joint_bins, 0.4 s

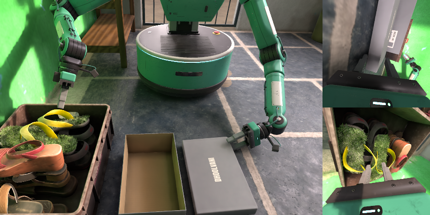R joints 21 66 -34 103 34 -62 103, 603 -524 228, 55 -25 -80, 80 42 43, 32. L joints 29 25 -43 52 -61 58 -16, 633 149 42, 20 -91 -37, 6 -37 93, 52. Torso joints 36. Camera 1238 -175 709, -79 3 -61, 2 100 2

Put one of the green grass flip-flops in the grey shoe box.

128 128 128 128 128 128 128 74 127 130 129 128 129 129 127 120 128
